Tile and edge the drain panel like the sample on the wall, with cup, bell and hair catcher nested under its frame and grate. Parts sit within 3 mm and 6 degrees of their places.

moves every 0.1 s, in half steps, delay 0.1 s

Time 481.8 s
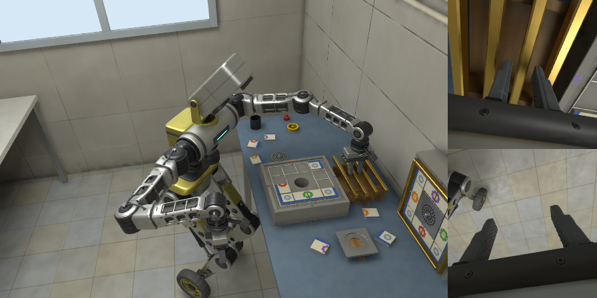C537 R475746441500600500511500401074e405709450 L615762544500600500401500488028e567702598

hold
L500498500500500500500
hold
hold
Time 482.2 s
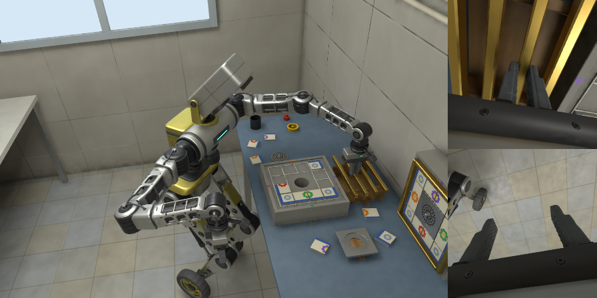C537 R475746441500600500511500401074e405709450 L615763544500600500401500488013e567702598

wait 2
L499480498500502500500
L495460497500506500500
L484454488500518500500
L472462480500530500500e496474501
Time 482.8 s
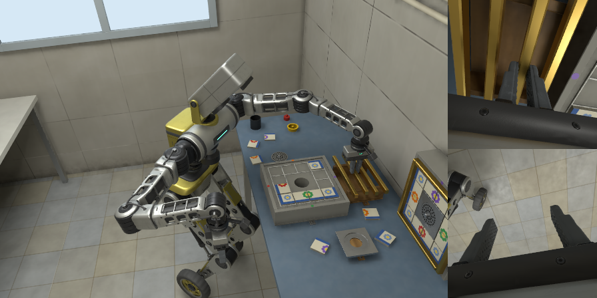C537 R475746441500600500511500401074e405709450 L614758544500600500400500490013e567701598

L463472473500536500500e496474498
L461480470500536500500
L457486469501536502500
L457488469500536500500
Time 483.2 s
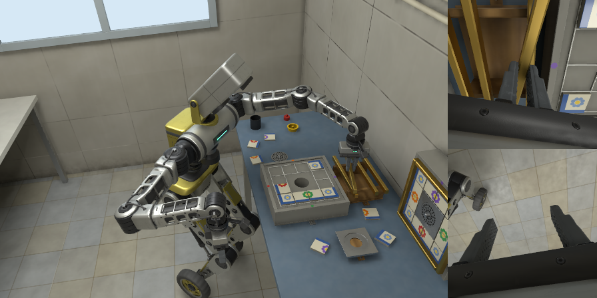C537 R475746441500600500511500401074e405709450 L607752538500600500401500515013e566696598

L458492467500536500500
L458494467500536500500
L457496469500536500500
L457496469498536501500
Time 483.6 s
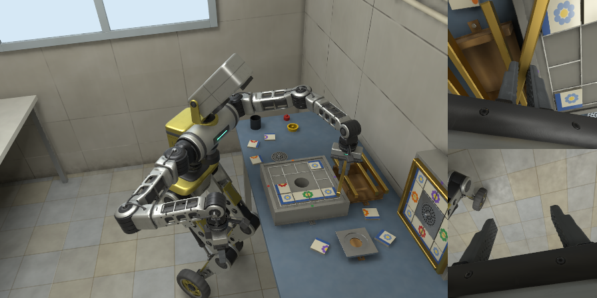C537 R475746441500600500511500401074e405709450 L598750531500600500409500542013e566695596

L457498469498536501500
L457500469501536502500
L457500469500536500500e493490480
L457500469500536500500e493492480
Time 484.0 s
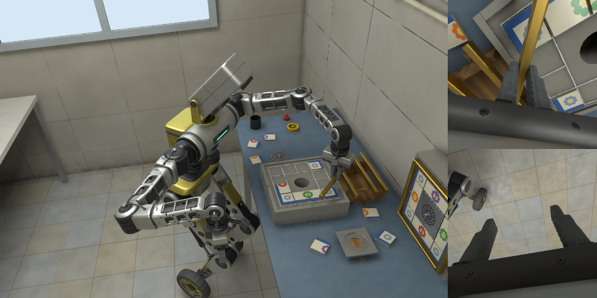C537 R475746441500600500511500401074e405709450 L588750524500600500424500565013e565695593

L457500469500536500500e493498477
L458502467500536500500
L457504466500536500500
L457504469500536500500
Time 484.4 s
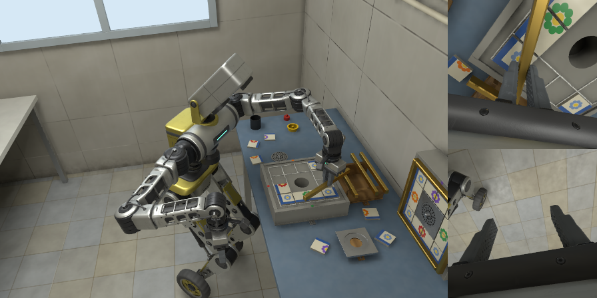C537 R475746441500600500511500401074e405709450 L579750518500600500445500583013e563694588

L457506469500536500500
L457506469500536500500
L457508469500536500500
L460508469500534500500
